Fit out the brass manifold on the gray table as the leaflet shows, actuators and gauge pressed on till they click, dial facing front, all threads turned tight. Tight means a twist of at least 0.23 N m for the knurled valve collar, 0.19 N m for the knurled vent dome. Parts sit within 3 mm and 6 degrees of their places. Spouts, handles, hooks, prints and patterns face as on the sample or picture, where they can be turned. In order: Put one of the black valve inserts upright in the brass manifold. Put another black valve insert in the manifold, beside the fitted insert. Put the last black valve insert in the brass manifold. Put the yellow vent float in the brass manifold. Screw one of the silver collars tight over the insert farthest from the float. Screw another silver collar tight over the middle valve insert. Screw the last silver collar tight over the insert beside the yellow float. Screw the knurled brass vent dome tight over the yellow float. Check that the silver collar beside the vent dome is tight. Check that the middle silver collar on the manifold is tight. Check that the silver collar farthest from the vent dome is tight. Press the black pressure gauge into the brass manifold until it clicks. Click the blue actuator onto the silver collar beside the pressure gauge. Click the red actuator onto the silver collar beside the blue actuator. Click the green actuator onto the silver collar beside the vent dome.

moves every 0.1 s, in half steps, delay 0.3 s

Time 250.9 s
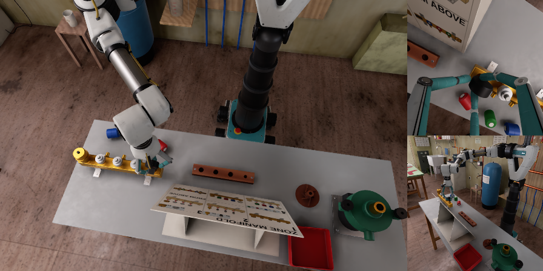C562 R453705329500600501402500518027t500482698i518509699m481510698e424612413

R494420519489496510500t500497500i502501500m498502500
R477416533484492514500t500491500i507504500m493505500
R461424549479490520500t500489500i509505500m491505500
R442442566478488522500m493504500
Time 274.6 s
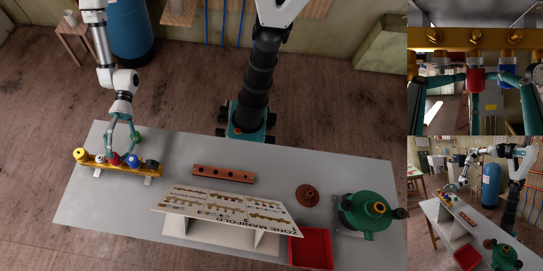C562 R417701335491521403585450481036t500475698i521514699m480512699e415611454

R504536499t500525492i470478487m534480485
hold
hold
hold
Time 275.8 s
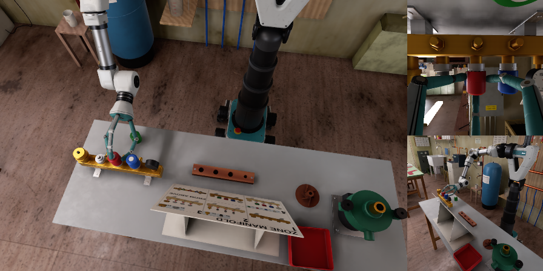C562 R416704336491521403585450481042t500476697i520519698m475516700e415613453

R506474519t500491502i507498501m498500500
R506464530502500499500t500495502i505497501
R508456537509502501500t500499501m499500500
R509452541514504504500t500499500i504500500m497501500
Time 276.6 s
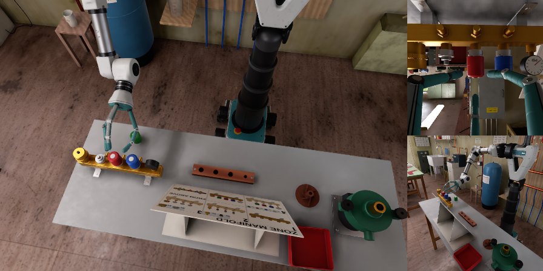C562 R417696342489528404585452476057t500465699i530518699m470518700e415606465

R527508531543508509500
R526514529546508510500
R523520530546510512500
R521522531546510512500
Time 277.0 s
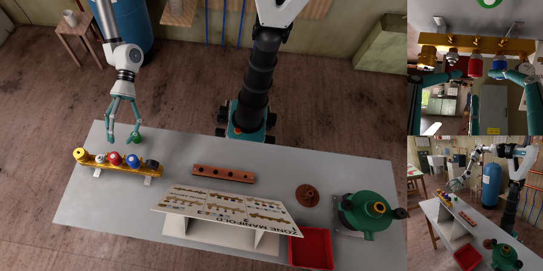C562 R420695350482550415585465461060t500464699i532518699m469518700e416600476

R521524533546510512500
R521526533548510512500
R521526533548510512500
R523526532548510512500
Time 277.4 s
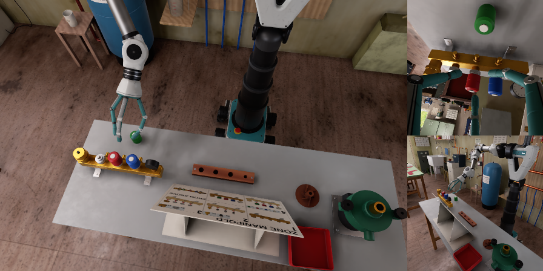C562 R423700355475567430585480451060t500464699i532518699m469518700e416599476

R523526530546510512500
R522528529546510512500
R519528525540508512500
R516528522533508510500
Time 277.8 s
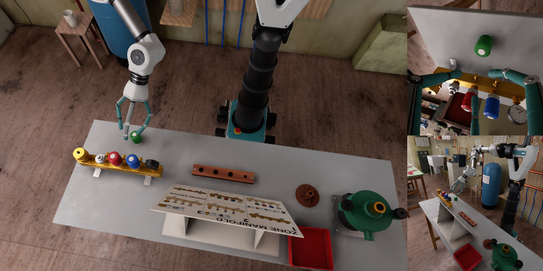C562 R426705362467582453582501443060t500464699i532518699m469518700e415602469

R512528517523506507500
R508526512516504505500
hold
R503508503
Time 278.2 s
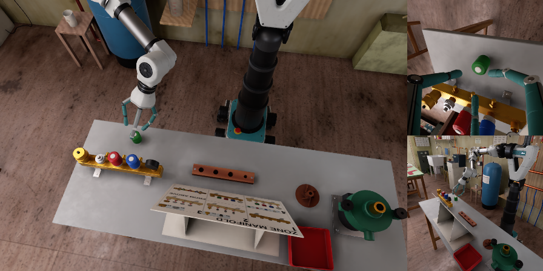C562 R428711367460588475579519442060t500464699i532518699m469518700e414609458

R503500501
hold
hold
R500504500
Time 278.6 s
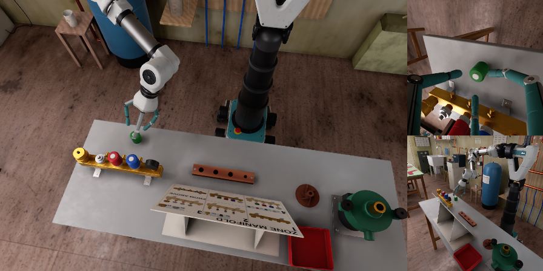C562 R428714369458589480578523442060t500464699i532518699m469518700e415612453

R498514501
R495530497
R492544496
R490548495
R492546496t500503500i498499500m503499500
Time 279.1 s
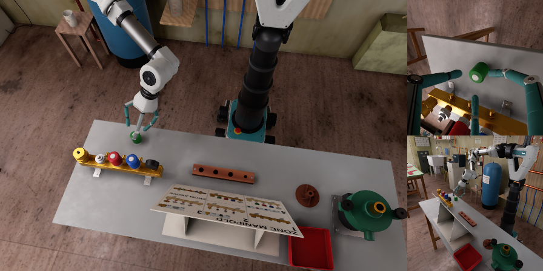C562 R428716368458589480578523442060t500464699i532518699m469518700e415612453

R495534497t500505500i496498500m505497500
R498520501
R501508502499502498500t500505500i496498500m505497500
R501502502t500505500i496497500m505497500
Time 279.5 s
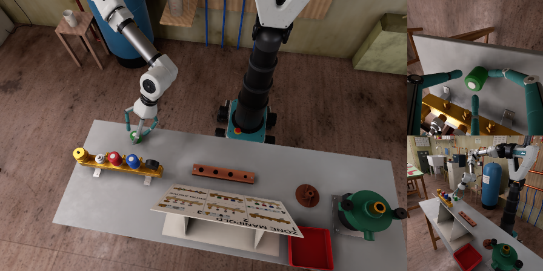C562 R426725367458589480578523442058t500465699i531518699m470518700e415615450

Rt500505500i496497500m505497500
R503498501498502501500t500505500i496497500m505497500
R503496501t500505500i496498500m505497500
Rt500501500i496498500m501500500
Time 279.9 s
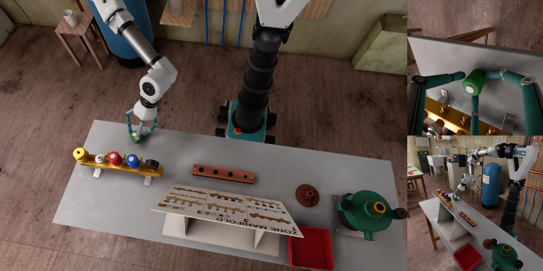C562 R426727367459589480578523441044t500472699i526515699m476514700e416617450

Rt500513496i483491495m517490494
Rt500527490i466481486m535480484
Rt500538484i454474476m548472474
Rt500536485
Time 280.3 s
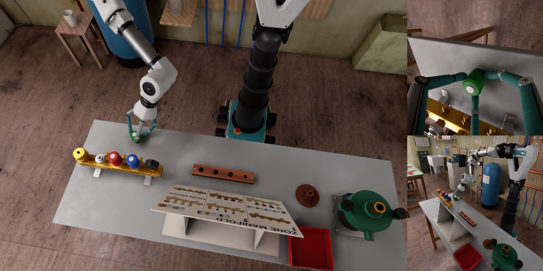C562 R426727367458589480577522440037t500475699i523513700m479512700e416617450

Rt500534486
Rt500533487m546470474
R503492501i455474476
R502484499
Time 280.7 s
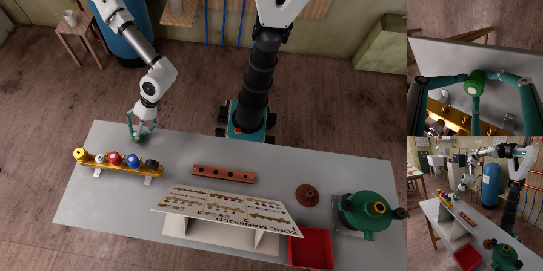C562 R426727367458589480577522440033t500479697i521512699m480513699e416617450

R497466497497498499500
R491450490497494497500
R480430479494488496500
R470416468492484494500
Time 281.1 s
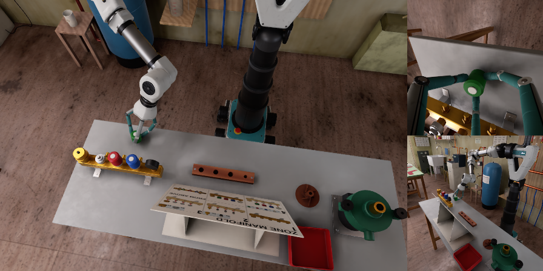C562 R426725367459589480577522440033t500479697i521512699m480513699e415616450

R457404453492478494500
R448398444492474496500i454475476m545469474
R442398433496472501500
R440406427501472504500
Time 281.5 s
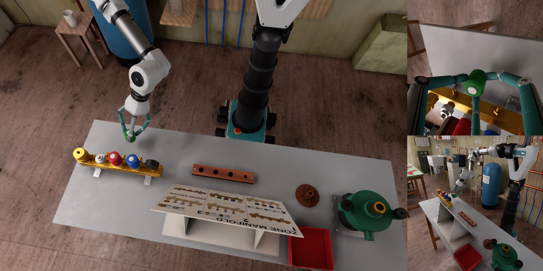C562 R422714363463589474582518445033t500479697i521512699m480513699e414611455

R440426425508474504500
R440448425511476503500
R447478435513480500500e500504448
R457500447512484498500
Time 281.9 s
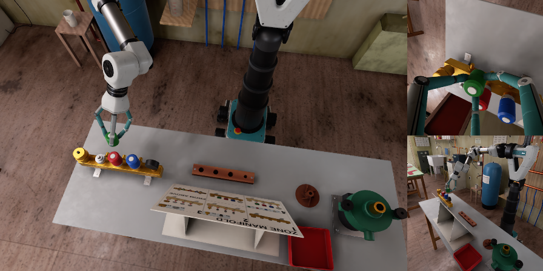C562 R412697350468589467590517459033t500479697i520513699m480513699e414605459

R472514465508490499500
R486518482504494501500
R496512493
hold
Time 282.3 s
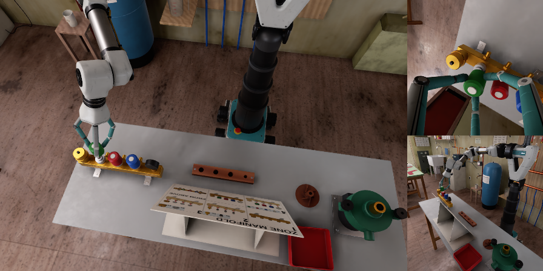C562 R403694339472591470594519472033t500479697i520513699m480513699e414606451

R503498501t500532488i455475476m547470473
hold
hold
R501502502501500497500
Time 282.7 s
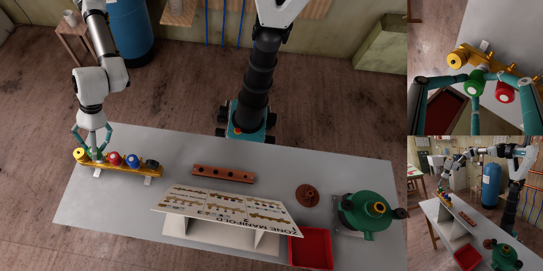C562 R401697337473592471594520474033t500479697i520513699m480513699e414607447

R501508502502500493500
R499514503503500491500
R499520503503500491500
R499522503502500493500
R503522501
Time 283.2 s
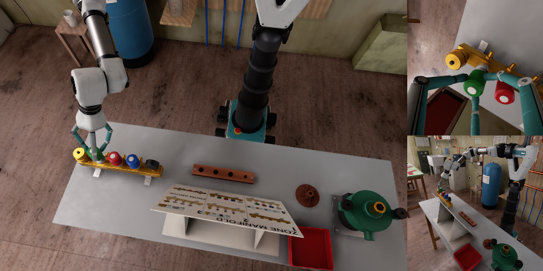C562 R401698338475593472595518474033t500479697i520513699m480513699e414607447

R503522501
R503524503
R503526503
R503530503
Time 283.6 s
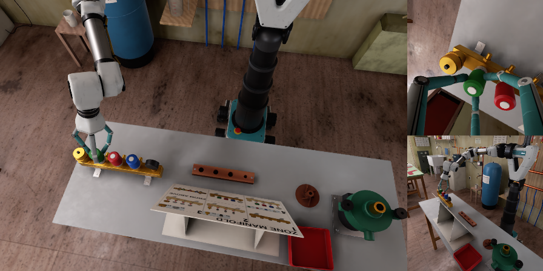C562 R401702338479594473596514474033t500479697i520513699m480513699e415608446

R503534501i456476477m546471474
R501536502t500535486i458475478m547474476
hold
hold
